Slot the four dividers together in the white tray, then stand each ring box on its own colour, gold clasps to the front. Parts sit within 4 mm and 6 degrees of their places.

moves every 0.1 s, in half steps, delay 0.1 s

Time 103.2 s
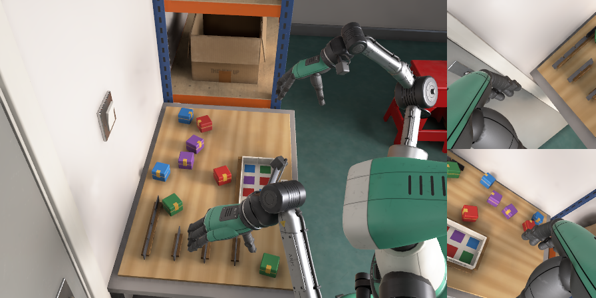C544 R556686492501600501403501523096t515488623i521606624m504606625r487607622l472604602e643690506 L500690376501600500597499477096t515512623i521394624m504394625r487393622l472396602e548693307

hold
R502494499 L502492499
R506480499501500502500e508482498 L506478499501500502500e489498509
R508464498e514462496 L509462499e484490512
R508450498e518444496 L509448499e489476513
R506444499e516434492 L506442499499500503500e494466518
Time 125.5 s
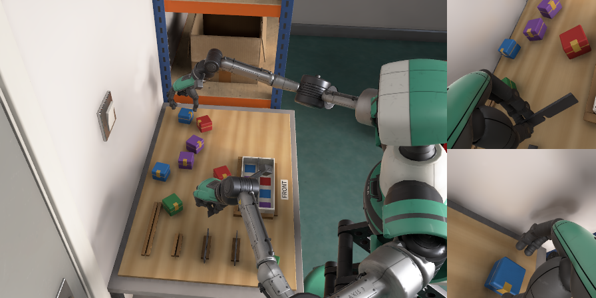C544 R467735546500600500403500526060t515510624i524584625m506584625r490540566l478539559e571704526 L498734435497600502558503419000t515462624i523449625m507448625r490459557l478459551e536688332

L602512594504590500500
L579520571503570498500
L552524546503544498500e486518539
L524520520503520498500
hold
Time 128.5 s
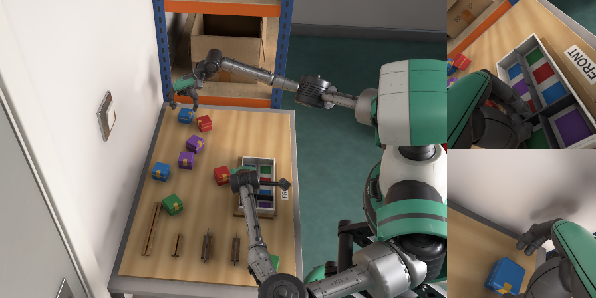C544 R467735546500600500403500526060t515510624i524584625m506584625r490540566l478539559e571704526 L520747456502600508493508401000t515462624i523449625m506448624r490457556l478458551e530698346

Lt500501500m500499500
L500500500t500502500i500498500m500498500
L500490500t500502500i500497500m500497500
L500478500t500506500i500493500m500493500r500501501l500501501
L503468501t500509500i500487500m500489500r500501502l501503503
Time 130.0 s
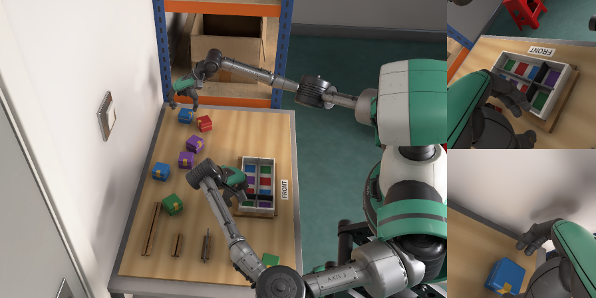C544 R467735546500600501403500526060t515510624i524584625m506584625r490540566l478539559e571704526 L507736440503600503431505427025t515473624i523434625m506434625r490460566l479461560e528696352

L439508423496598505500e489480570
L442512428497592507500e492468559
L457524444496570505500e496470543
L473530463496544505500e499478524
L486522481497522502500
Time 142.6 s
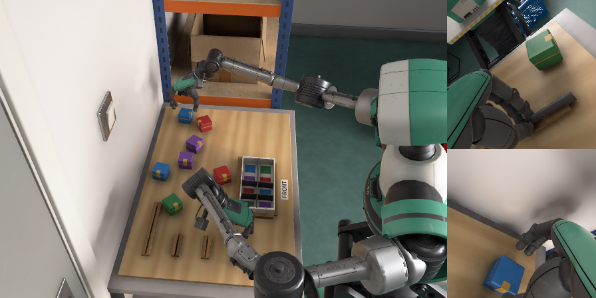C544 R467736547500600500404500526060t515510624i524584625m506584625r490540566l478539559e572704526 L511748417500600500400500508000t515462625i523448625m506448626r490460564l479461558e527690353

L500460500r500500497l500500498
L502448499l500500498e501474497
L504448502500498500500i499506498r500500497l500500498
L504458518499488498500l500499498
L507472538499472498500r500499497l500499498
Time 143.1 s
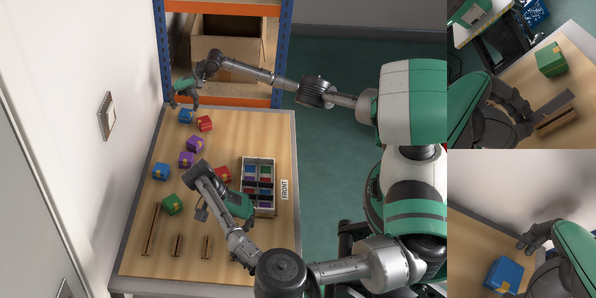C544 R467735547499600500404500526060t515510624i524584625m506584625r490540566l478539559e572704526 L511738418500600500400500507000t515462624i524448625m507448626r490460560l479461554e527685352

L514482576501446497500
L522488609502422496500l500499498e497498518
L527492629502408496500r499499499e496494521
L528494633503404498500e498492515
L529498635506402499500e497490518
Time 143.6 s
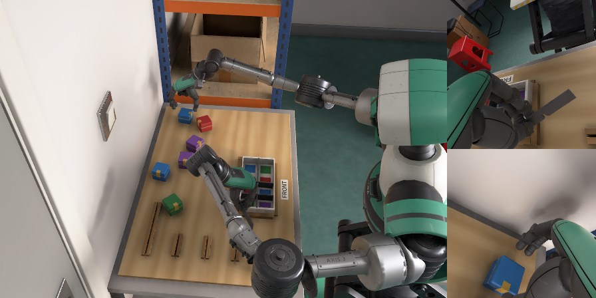C544 R467736547500600500404500526060t515510624i524584625m506584625r490540566l478539559e572704526 L515734439502600500410502457000t515462624i524448625m507448626r490459557l478459552e526684358

L529502635506402499500m499507496r500499499e499480522
L527506631508406498500e499468533
L526510623507412500500e501454548
L520520593507432500500e504454549
L514526562507454500500
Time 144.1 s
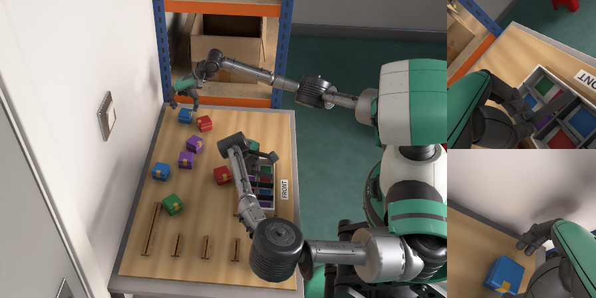C544 R467736547500600500404500526060t515510624i524584625m506584625r490540566l478539559e572704526 L521735472502600503471504404000t515462624i524448625m507449625r490458556l478459551e526678367

L508522528506476501500
L505510509
hold
hold
L497504502494506501500
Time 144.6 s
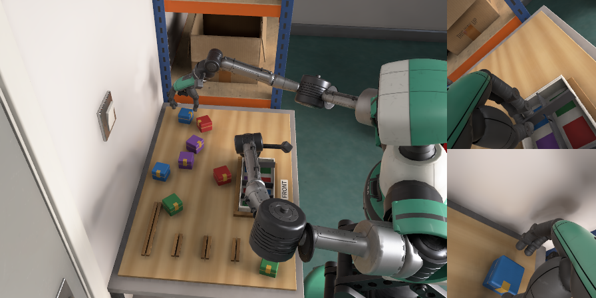C544 R467736547499600500404500526060t515510624i524584625m506584625r490540566l478539559e572704526 L523738481501600507492507401000t515462624i524448625m507449625r490458556l478459551e527673372

L495506503492510502500
L497508502494508501500
L498508501
L500512500
L502514499
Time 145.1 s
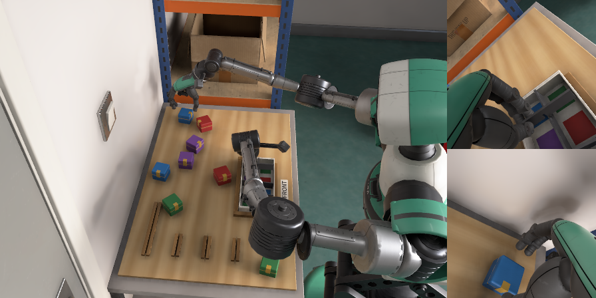C544 R467736547500600500404500526060t515510624i524584625m506584625r490540566l478539559e572704526 L522740481500600503487503401000t515462624i524448625m507449625r490458556l478459551e526674375

L502510499
hold
hold
R500512500500498500500t500503500i500497500m500497500 L500510500502498503500t502487496i499504499l500499500
R501524502t500505500i500495500m500495500 L502520499503498505500
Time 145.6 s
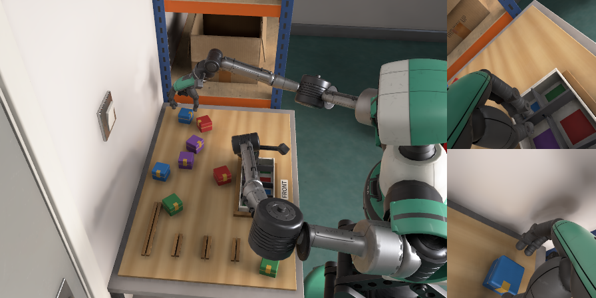C544 R467736547500600500404500526060t515510624i524584625m506584625r490540566l478539559e572704526 L522742481500600503488503401000t515462625i524448625m507449625r490458556l478459551e526675375

R503532501t500505500i500495500m500495500 L502524499502498503500
R501526502t500505500i500495500m500495500 L500520500t501488496i498506498
R500516500t500504500i500495500m500495500
Rt500504500i500495500m500495500 L502504499
Rt500504500i500495500m500495500
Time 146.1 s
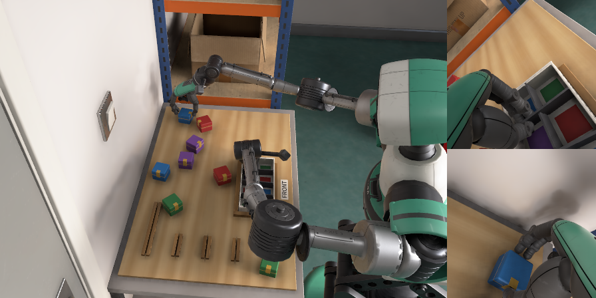C544 R467742547500600500403500526046t515516624i524577625m506577625r490540566l478539559e572707525 L522747481498600504489504401000t516461625i524448626m507449625r490457556l478458551e526677375

Rt500504500i500495500m500495500
Rt500501500i500499500m500499500
Rt500505499i500498499m500498499r500500499
Rt501510498i499497499m500497498r500500497l501501498
R502494499t501512498i499495499m500495498
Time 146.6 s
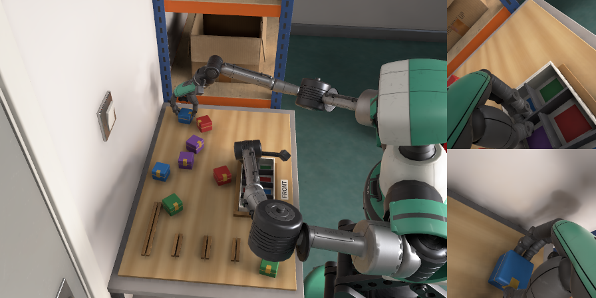C544 R467742547500600500403500526041t515518624i524574625m506574625r490540566l478539559e572707525 L522747481498600504489504401000t516461625i524447626m507449625r490457556l478458551e526676375

R500478500r500500497l501501497
R500460500i500494499m500494499r500500497
R500444500l500500498 L500500500
R500438500r500500497l500500498
R500456500
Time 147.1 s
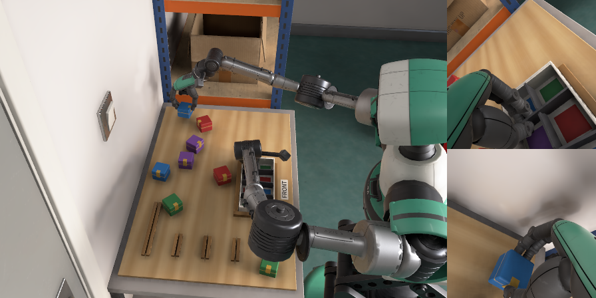C544 R467733547499600500403500526040t515519624i524573625m507573625r490540561l479540555e572704526 L522747481498600504489504401000t516461625i524447626m507449625r490457556l478458551e526676375

Rt500511498r500501497l500501498
hold
Rr500501497l500501498
Lt500491497i499504499m499505498
Lt500497499i500501499m499502499
Rr500501499l500501499 L500502500t500501500i500499500m500499500
Lt500501500m500499500
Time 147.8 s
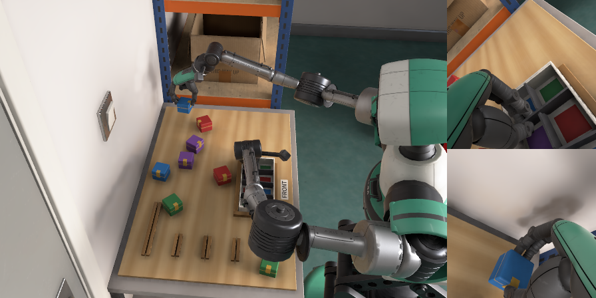C544 R467730547500600500403500526040t515519624i524573625m507573625r490541557l478541552e571702526 L522747481498600504489504401000t516462625i524447626m507448626r490457556l478458551e526677375

R503498498 Lt500502500i500498500m501498500
R512496485500498500500 L500498500t500502500i500497500m500497500
R526492470 L500492500t500505500i500493500m500493500r500501501l500501501
R553490442500496500500e555532539 L503478501t500510500i500489500m500488500r500503503l500500503
R578486417500492500500 L502468499t499514500i500486500m499484500r500502506l500501504
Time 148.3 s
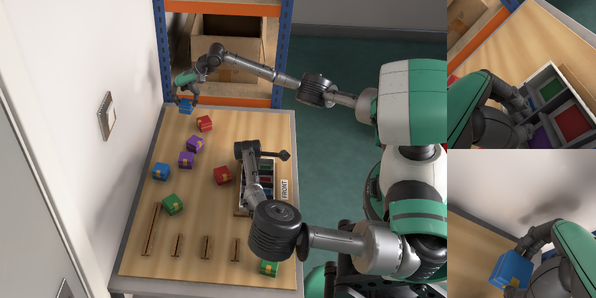C544 R469729544499600500403500525040t515519624i524573625m507573625r490542556l478542551e574704528 L522747481498600504489504401007t516465625i524443626m507444626r490458556l478458551e526677375

R593488399500490500500 L502462499t499517500i500484500m499483500l501502506e503478498
R596490392499490498500 L502460496500502500500t500518500i500483500m499482500r500500503l501502503
R597494391499492498500 L503468482500512500500t500514500i500486500m500486500r500500502l500500502
R596498392499492498500 L504478457498524501500t500507499r500500502l500500502
R596500392498490497500 L508486418497548499500r500500502
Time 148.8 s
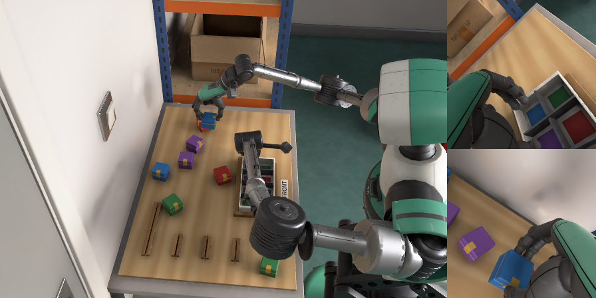C544 R492727520499600501402498518040t515519624i524573625m507573625r490542556l478542551e592712538 L523738480498600504486504401054t515488625i524420626m506419626r490460562l478460557e527673372

R597502391498490497500e538504516 L512488382497570499500r500500502e501544417
R594506393499490498500t502511498r500501499e531502512 L514492358496584498500r500500502e504542415
R588510399499492498500e522506505 L515494352496590498500l501501501e511530425
R566520424498494497500 L515496352494592499500e514522435
R543528452 L517498351496592500500e515512444
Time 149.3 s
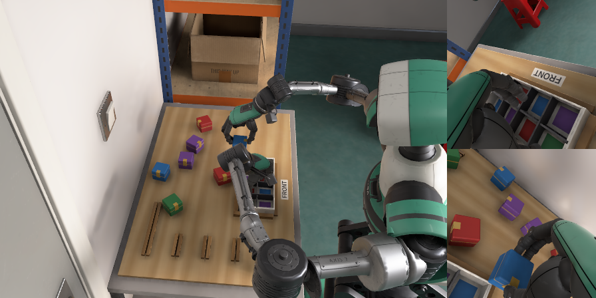C544 R516729493499600500400499510040t516519624i524573625m507573625r490543556l478542551e602714542 L526735451499600503433502426059t515490624i524416626m507416626r490460566l478460559e527682353

R520524479499498498500 L517502351496590500500e517506447
R507510493 L517506351493590500500e520504448
L514506355494588501500e523500449
L514510362494582501500e526500447
L511510395496562500500
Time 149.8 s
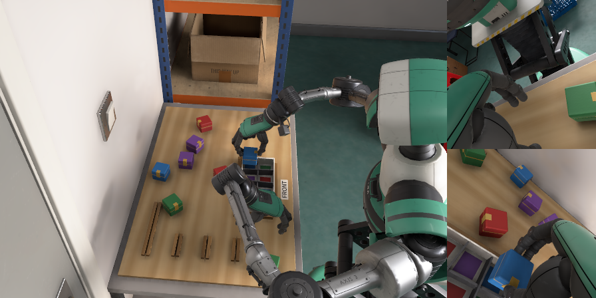C544 R522733487500600500400500508040t516519624i524573625m507573625r490543555l478542551e604716542 L530736413500600502400500496060t515490624i524416626m507416626r490460566l479461560e533684338

L507508435496540500500
Rt500511498 L505506469496520500500
hold
L499500498497502499500
hold
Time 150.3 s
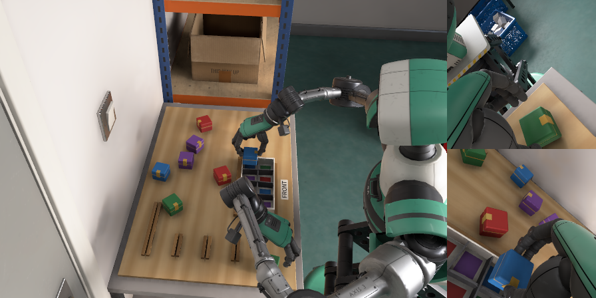C544 R522733487500600500400500508040t516519624i524573625m507573625r490543555l478542551e604716542 L532738397499600500404499529060t515490624i524416626m507416626r490460566l479461560e537684331

L500500500
L500502500t500496501i500502500m500503500
R502504499500498500500 L500512500500498500500t500494501i500504500m500505500
R502512496503496501500 L498522501t500495500m500505499
R503526498 L497526499t500496500i500504500m500506500
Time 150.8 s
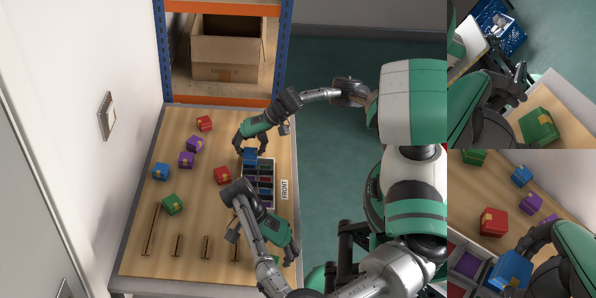C544 R522733487500600500400500508040t516519624i524573625m507573625r490543555l478542551e604716542 L532739397500600500404500529055t515487625i524418626m507418626r490460566l479461560e536685331

R502534499 L497524499t500497500i500505500m500505500
R500534500 L500514500t500496500i500506500m500505500
R500526500 Lt500496500i500506500m500506500
R501514502 Lt500496500i500506500m500505500
R503506501 Lt500500499i500502500m500501500
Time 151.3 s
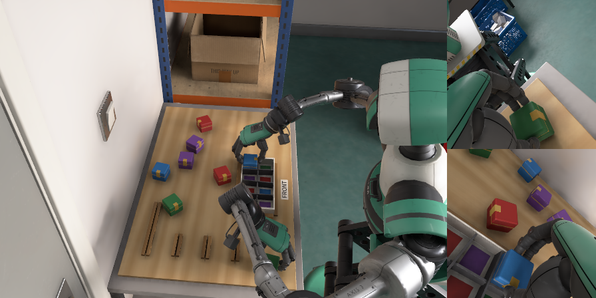C544 R523740486500600501400500506040t516519624i524573625m507573625r490543555l478542551e606718541 L532743397500600500404500528042t515483625i524425626m507426626r490460566l479461560e536687331

Lt500495499i500503499m500501499l500500499
Lt501489498i499504498m500503498r500500497l500500498
Lt501486498i499505498m499505498l501500497
L500496500i499505499r500500497
L500480500t501488498i500506499r500500497l501499497
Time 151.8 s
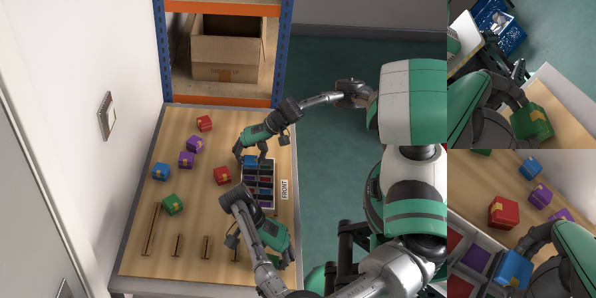C544 R523741486500600501400500506040t516519624i524573625m507573625r490543555l478542551e607718542 L532743397500600500404500528040t515482624i524427625m507427625r490460564l479461558e536687331

L500460500m500505499r500500497
L503444501r500500497l500500498e502474496
L502440499r500500497l500500498
L502460499
L500484500r500499498l500499498
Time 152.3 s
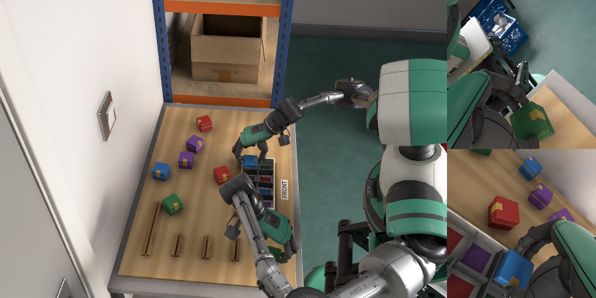C544 R523741486500600501400500506040t516519624i524573625m507573625r490543555l478542551e607718542 L532733397500600500404500528040t515481624i524427625m506426625r490460560l479460554e536683331

hold
hold
R500500500t499508499i499496500m499496499 L500498516500490500500t500489498r500499499l500499499
R500502500t500503500i500499500m500498500 L502494538500478500500
Rt500499500i500501500m500501500 L504492575502458499500
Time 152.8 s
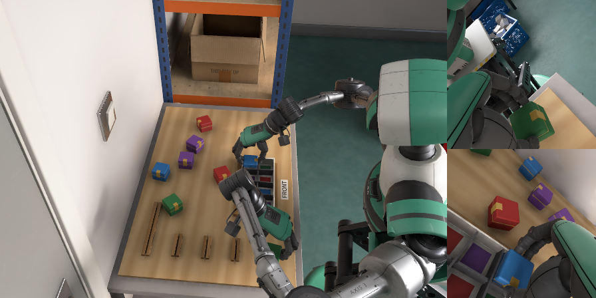C544 R523741486500600501400500506040t516519624i524573625m507573625r490543555l478542551e607718542 L532731398500600500403500526040t515481624i524427625m506426625r490459558l479459552e536682332

R500500500t501499500 L506490606502440499500r499499499l500499499e478492544
R500484500t500499500i500502500m500503500 L506492625500428500500e476492552
R498468504t500498500i500503500m500503500 L508492631501424502500e479490550
R489466513500508500500t500495500i500506500m500507500r500499501l500499501 L509494633503422501500m500506498r500499499e483490548
R478474530500520500500t500493500i500508500m500509500r500499502l501498504 L508496631503422501500e485486549
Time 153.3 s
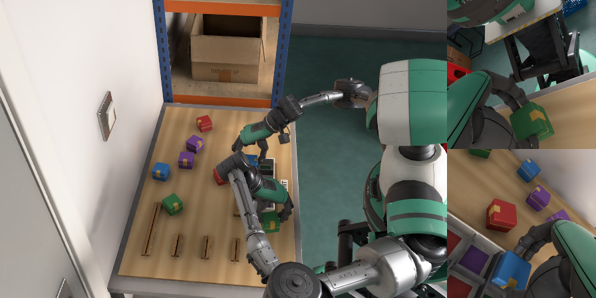C544 R523738487500600501400500506045t516516624i524576625m507576625r490543555l478542551e606717542 L533729425500600499403500475040t515481624i524427625m506426625r490458556l478458551e530681343

R457484559499538498500m500507500r500499505l500499503 L506500632503422501500e487484552
R436486586500552500500t499497500i500504500r500499504l501498505 L504500633503422501500e489480558
R424490603500562500500r500499507l500500503 L507502634503422501500e493468565
R420494607500566500500l500500503 L507506634504422502500e498458577
R419498608500568500500r500499505l500500502 L507506630504424502500e506446586
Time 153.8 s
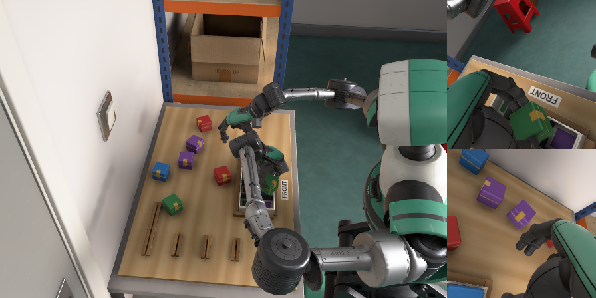C544 R510734503500600500409500541060t515509624i524584625m507584625r490541561l478540556e598717539 L534729459501600498441499419040t515481624i524427625m507427625r490457556l478458551e527675359

R420504607503568501500r500500502 L508508620504430502500e515440589
R422506606503568501500 L504508591504446502500e520446579
R427508599503562501500l501500501 L503508559504466502500
R446510573503548501500 L500506526503482501500
R464508545503530501500 L500502507
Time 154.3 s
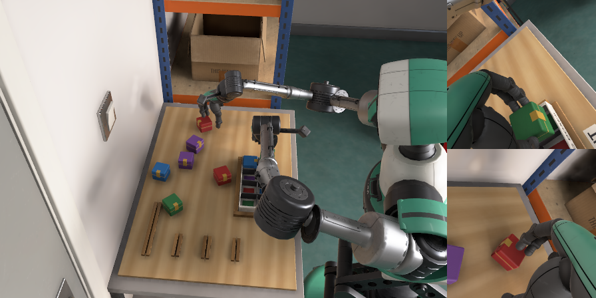C544 R489734530501600499447501585060t515509624i524584625m507584625r490540566l478540558e581714530 L535731485501600499489499401040t515481624i524427625m507427625r490457556l478458551e530663379

R483504522501514502500l500499501
Lt502488499
hold
R502500499503500501500
hold
